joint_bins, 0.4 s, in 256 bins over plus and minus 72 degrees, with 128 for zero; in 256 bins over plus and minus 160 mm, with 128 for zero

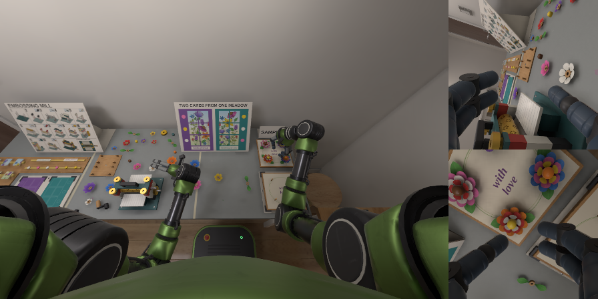R joints 16 10 115 32 -98 137, 526 -284 132, 0 0 -100, -76 -65 0, 31, tips 0 -25 145, 12 24 147, -12 23 146. L joints -16 -15 121 -37 -89 87, 440 328 120, 36 91 -20, 16 -27 -95, 53, tips 0 36 145, 12 -35 147, -12 -35 146. Torso joints 609. Base. Head 0 57. Camera 102 0 801, 54 0 -84, 0 -100 0

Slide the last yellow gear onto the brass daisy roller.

128 128 128 128 128 128 63 128 128 128 128 128 128 128 128 128 138 142 119 126 109 71 108 128 128 128 128 128 128 128 128 128 128 128 128 128 128 128
